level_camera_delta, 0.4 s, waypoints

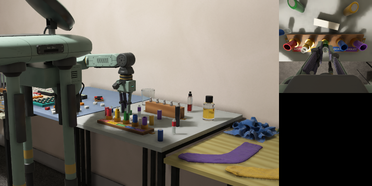R -64 423 1727, 0 100 0, 74 0 -67, 16. Base. Camera 512, 0 19 98, 100 0 0

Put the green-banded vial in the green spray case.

R500500500500500500518 B500500500
